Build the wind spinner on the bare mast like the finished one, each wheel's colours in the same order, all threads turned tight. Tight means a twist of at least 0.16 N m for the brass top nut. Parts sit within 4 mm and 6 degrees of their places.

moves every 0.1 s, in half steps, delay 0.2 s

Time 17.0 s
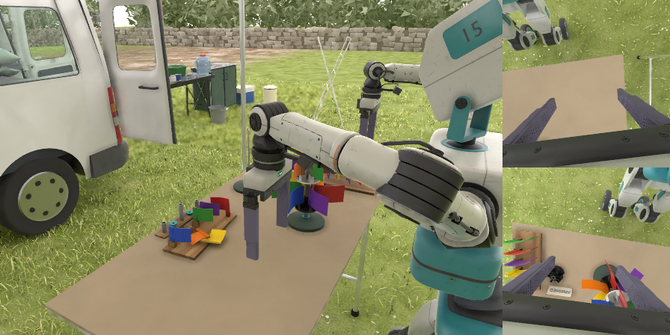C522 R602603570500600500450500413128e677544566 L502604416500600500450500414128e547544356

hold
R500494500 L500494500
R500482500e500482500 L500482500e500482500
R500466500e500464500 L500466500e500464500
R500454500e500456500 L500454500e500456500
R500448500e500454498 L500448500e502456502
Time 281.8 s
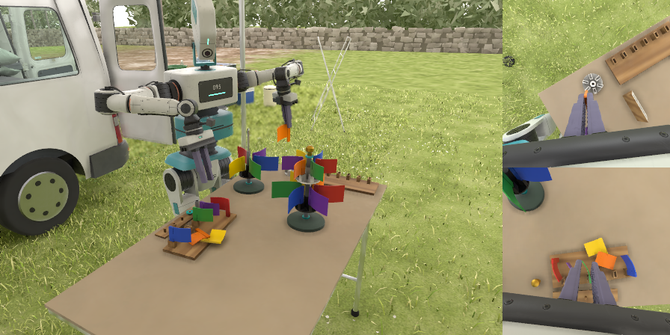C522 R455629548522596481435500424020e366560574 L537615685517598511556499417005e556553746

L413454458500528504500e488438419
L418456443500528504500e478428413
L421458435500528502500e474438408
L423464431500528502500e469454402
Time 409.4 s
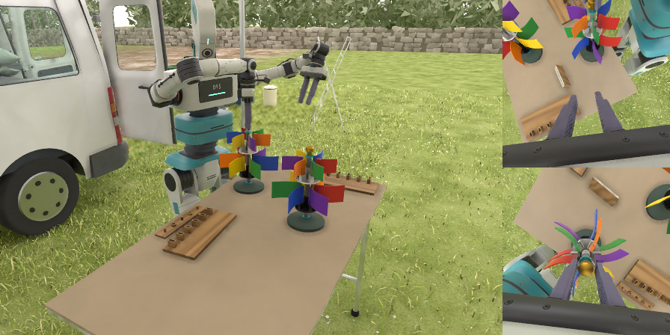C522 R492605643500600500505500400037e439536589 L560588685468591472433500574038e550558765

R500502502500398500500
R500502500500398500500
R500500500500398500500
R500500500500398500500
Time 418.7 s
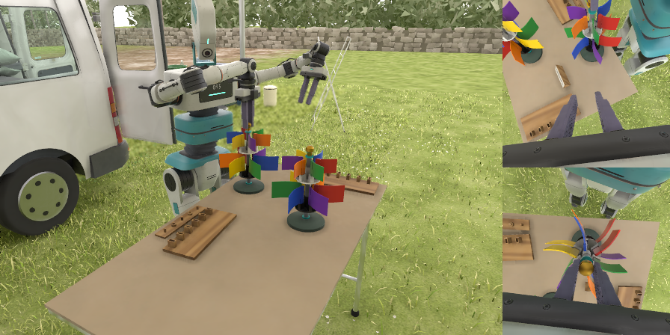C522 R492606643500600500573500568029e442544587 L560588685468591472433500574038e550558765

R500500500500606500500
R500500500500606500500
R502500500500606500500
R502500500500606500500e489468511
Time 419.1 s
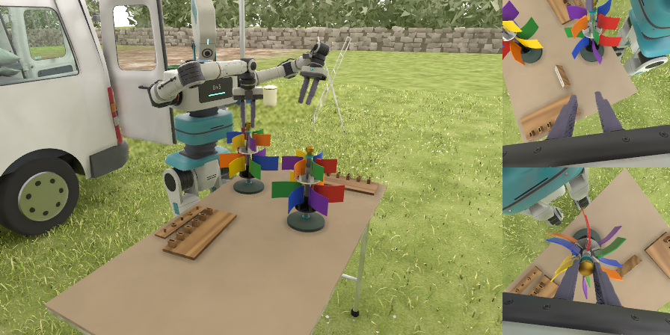C522 R492606643500600500600500493029e440538589 L560588685468591472433500574038e550558765

R502500500500606498500
R502500500500606498500
R502500500500606500500
R502500500500606500500e489464519
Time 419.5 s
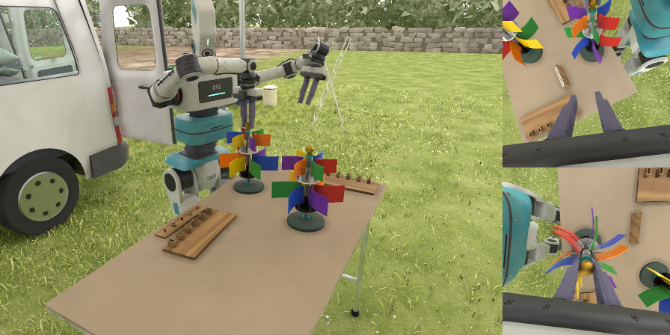C522 R492606643500600500571500430029e438533591 L560588685468591472433500574038e550558765

R502500500500606500500
R502500500500604500500
R502500500500604500500
R502500500498606500500
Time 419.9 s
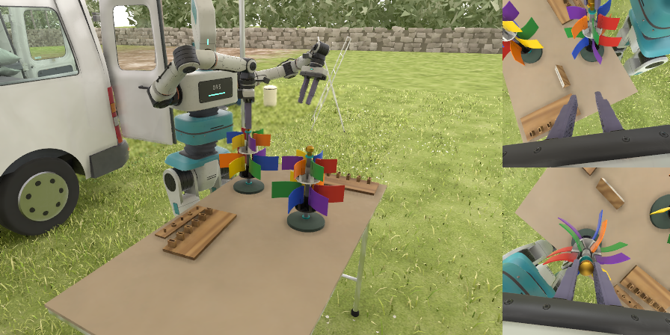C522 R492606643500600500487500401029e435524595 L560588685469591472433500574038e550558765

R502500498498606500500e488460531
R502500498498606500500
R502500498498606500500
R502500498498606500500
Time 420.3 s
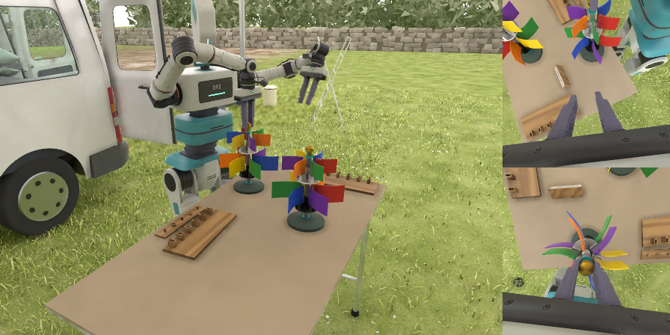C522 R492606643500600501426500433029e434518600 L560588685468591472433500574038e550558765

R502500498500602500500
R502500498498582500500
R502500498498560500500
R502500498498532500500
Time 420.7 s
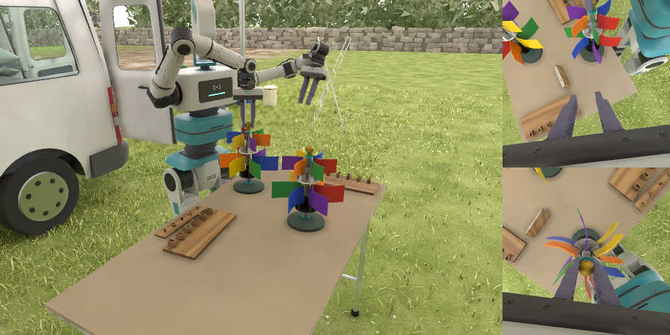C522 R492606643500600501401500514029e431510609 L560588685468591472433500574038e550558765

hold
hold
R502500498500476498510
R502500498500450500508
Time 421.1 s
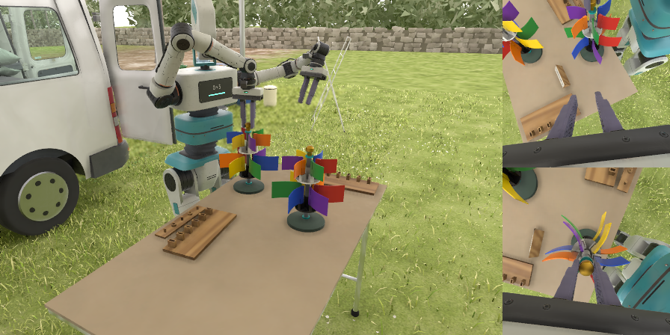C522 R492606643500600500406500535029e431508611 L560588685468591472433500574038e550558765

R500500498500424500500
R502500498500402500500
R500500500500392500500
R500502500500392500500e508530467
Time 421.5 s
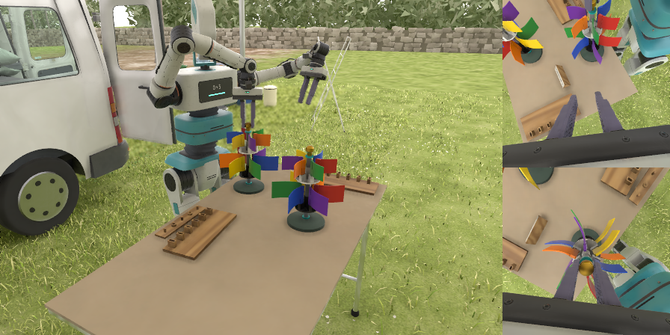C522 R492606643500600500400500492037e432513604 L560588685468591472433500574038e550558765

R500500500500394500500
R500500502500394500500
R500500500500394500500
R500500500500394500500
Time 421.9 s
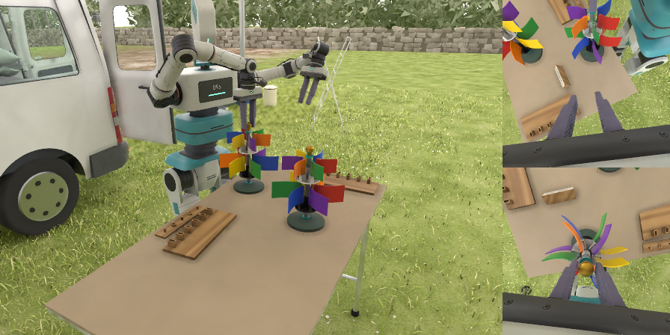C522 R492606643500600500439500421037e435521598 L560588685469591472433500574038e550558765

R500500500500394500500
R500502500500394500500e507530481
R500502500500396500500
R498500500500396500500
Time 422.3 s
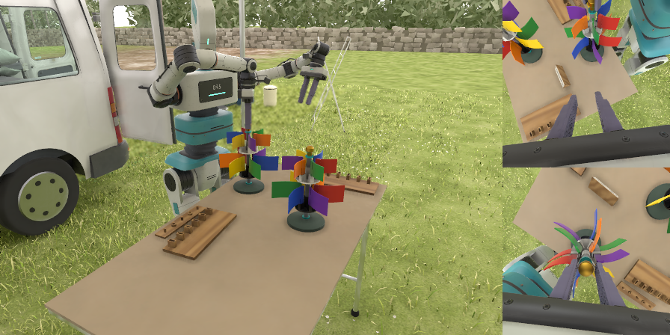C522 R492606643500600500516500401037e437529593 L560588685468591472433500574038e550558765

R500500500500394500500
R500500500500394500500
R500500500500394500500e507526489
R500500500500394500500
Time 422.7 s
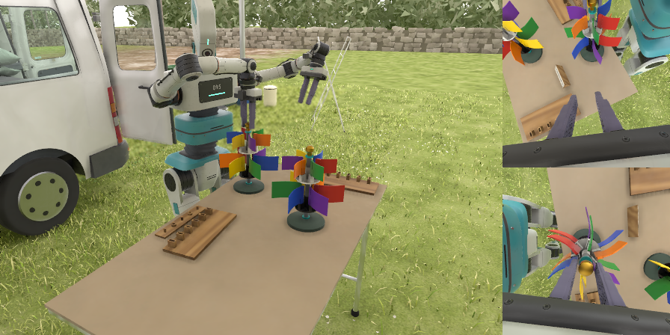C522 R492606643500600500582500443037e439536589 L560588685468591472433500574038e550558765

R500500500500394500500
R500500500500394500500
R500500500500394500500e508522495
R500502500500394500500
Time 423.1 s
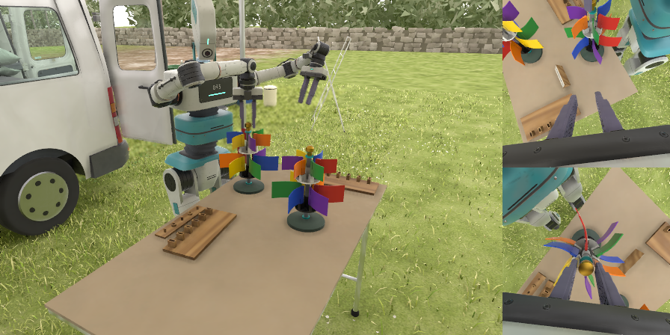C522 R492606643500600500598500521037e441542587 L560588685468591472433500574038e550558765

R500500500498394500500
R500500500498394500500
R500500502500394500500
R500500500500398500500e506516500
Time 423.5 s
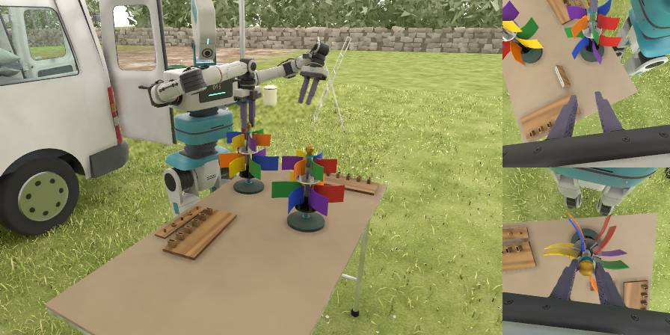C522 R492606643500600500552500586037e443548587 L560588685468591472433500574038e550558765

R500500500500418500500
R500500500500440500500
R500502500500468500500
hold
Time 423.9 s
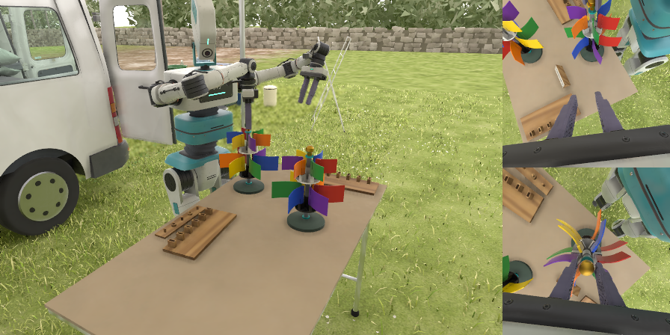C522 R492606643500600500485500599037e444551586 L560588685468591472433500574038e550558765

hold
R500500500498522500491
R500500500498548500500
R500500500500576500500
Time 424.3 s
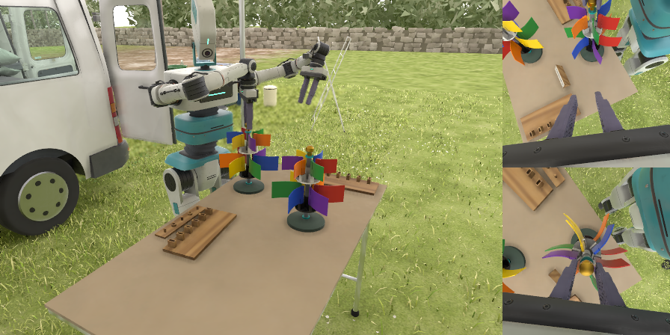C522 R492606643500600500479500598037e444551586 L560588685468591472433500574038e550558765

R500500500502596500500
R500498500502604500500e490474503
R500498500500606500497
R500498500500606500500
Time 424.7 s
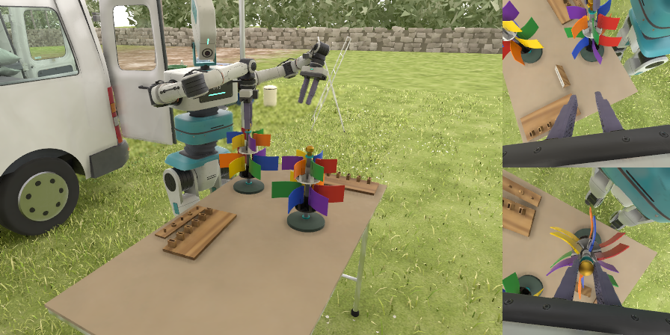C522 R492606643500600500539500592030e443547587 L560588685468591472433500574038e550558765

R500498500500606500500
R500498500500606500496
R500498500500606500508e490468507
R500498500500606500500
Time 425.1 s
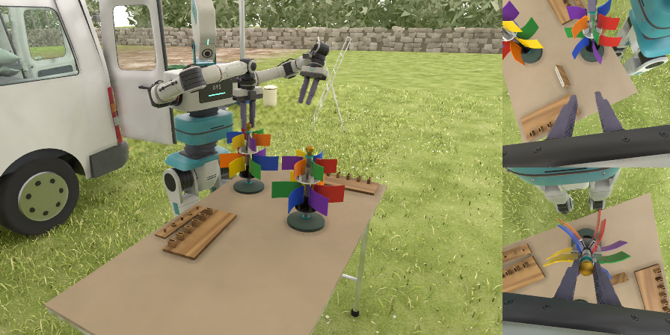C522 R492606643500600500590500544029e442543588 L560588685468591472433500574038e550558765

R500498500500606500500
R502498500500606500500
R502500500500606500500e491468513
R502500500500606500500
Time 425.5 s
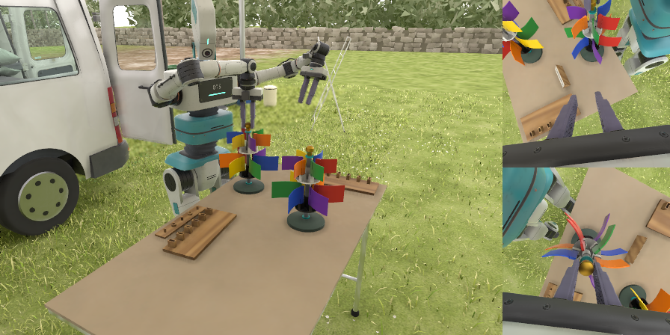C522 R492606643500600500589500455029e439536590 L560588685468591472433500574038e550558765

R502500500500606500500
R502500500500606500500
R502500500500606498500e489464521
R502500500500606498500
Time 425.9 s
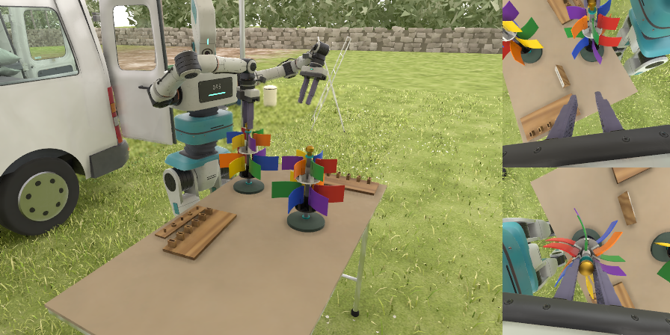C522 R492606643499600500529500404029e437529592 L560588685468591472433500574038e550558765

R502500500500606500500
R502500498500606500500
R502500498498606500500
R502500498498606500500e490460535
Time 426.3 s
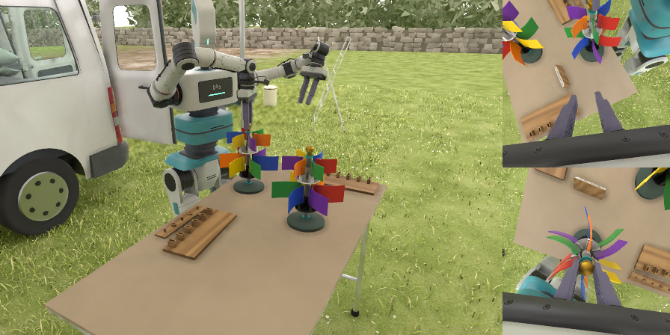C522 R492606643500600501450501413029e435521597 L560588685468591472433500574038e550558765

R502500498500606500500
R502500498500606500500
R502500498498604500500
R502498498498584500500
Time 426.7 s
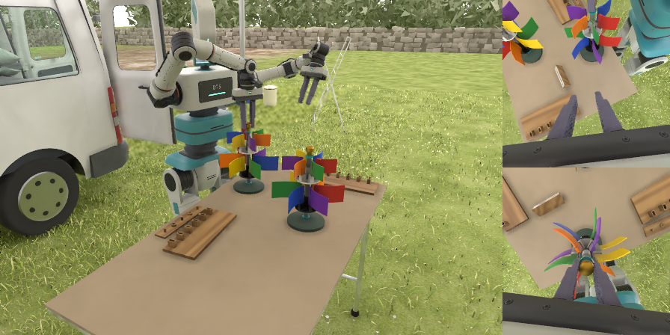C522 R492606643500600501403500477029e432513604 L560588685468591472433500574038e550558765

R502498498500560500500
R502498498500532500500
hold
hold
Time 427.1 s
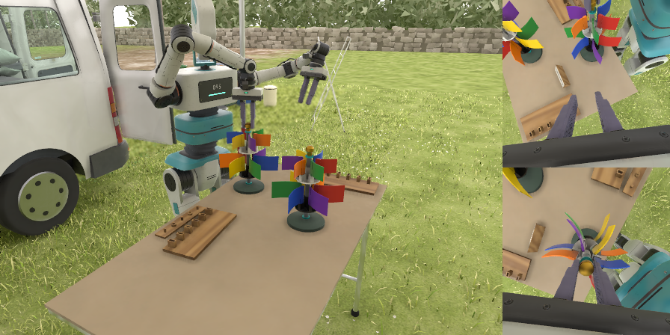C522 R492606643500600501406500533029e431509609 L560588685468591472433500574038e550558765

R500498498498478500510
R500498498498452500508
R500498498500424500500
R502498498500406500500
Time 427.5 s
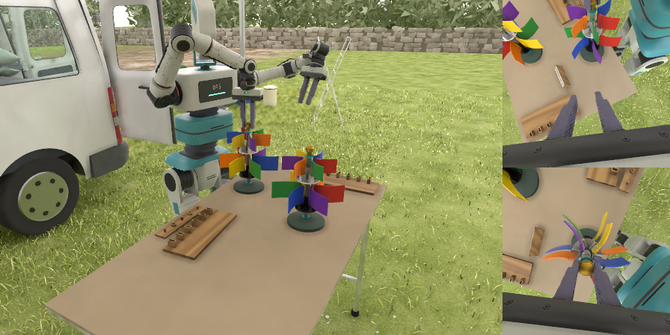C522 R492606643500600500403500523029e432511608 L560588685468591472433500574038e550558765

R500502500500398500500
R500502500500396500500e510532471
R498500500500396500500
R498500500500398500500
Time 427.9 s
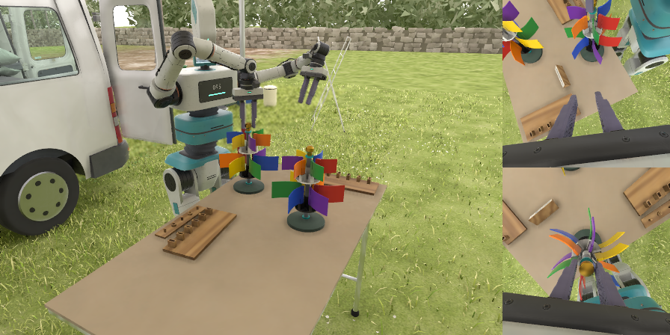C522 R492606643500600500411500454037e434518600 L560588685468591472433500574038e550558765

R500502500500398500500
R500502500500398500500
R500500500500396500500
R500500500500396500500e509526485
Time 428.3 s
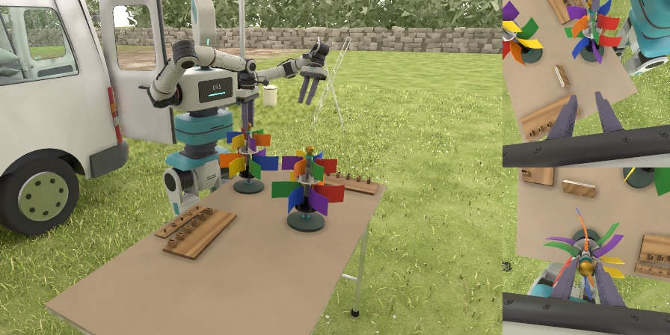C522 R492606643500600500471500404037e436526594 L560588685468591472433500574038e550558765

R500500500500398500500
R500500500500398500500
R500500500500396500500
R500500500500400500500
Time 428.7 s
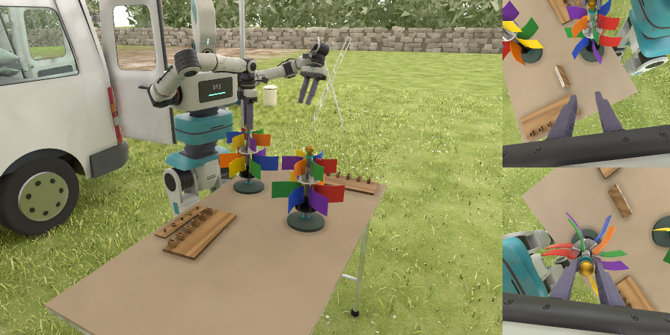C522 R492606643500600500548500412037e438532591 L560588685469591472433500574038e550558765

R500500500500420500500
R500500500500442500500
R500500500500470500500
R498502500500492500500
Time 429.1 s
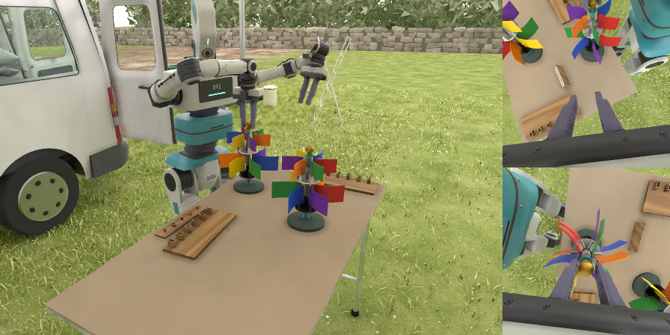C522 R492606643500600500592500461037e440538589 L560588685468591472433500574038e550558765

hold
R500500500500500500500
hold
R500500500500504500491
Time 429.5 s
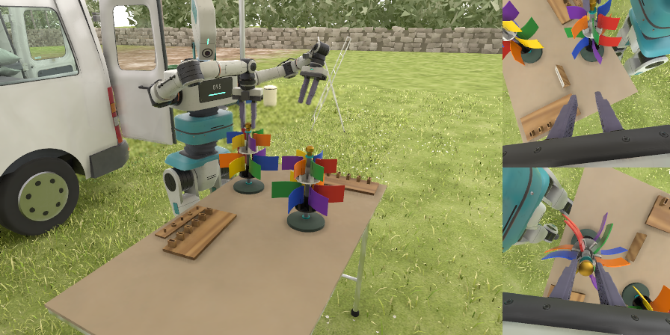C522 R492606643500600500595500469037e440538588 L560588685468591472433500574038e550558765

R500500500500522500500
R500500500500546500500e495480508
R500500500500574500500
R502500500500596500497
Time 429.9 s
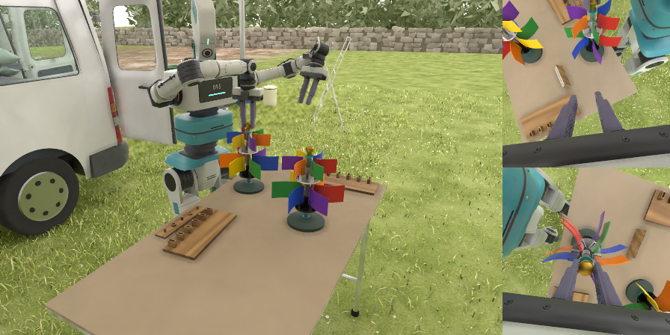C522 R492606643500600500588500453029e439536589 L560588685468591472433500574038e550558765

R502500500500606500500
R502500500500608500500
R502500500500606500496e489464519
R502500500500606500508
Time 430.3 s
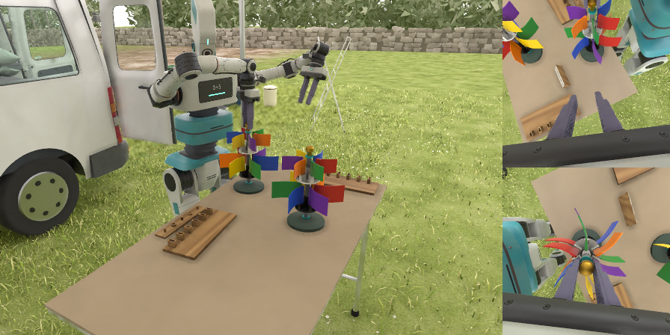C522 R492606643500600500530500405029e437530592 L560588685468591472433500574038e550558765

R502500500500606500500
R502500500500606500500
R502500498500606500500
R502500498500604500500e490462531
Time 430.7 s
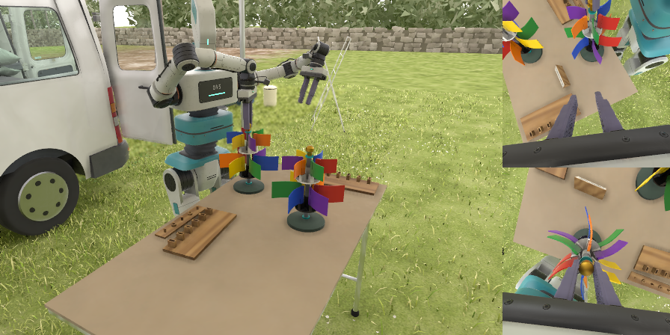C522 R492606643500600500451500413029e435523596 L560588685468591472433500574038e550558765

R500500500498586500500
R500500500498562500500
R500500502500534500500
hold
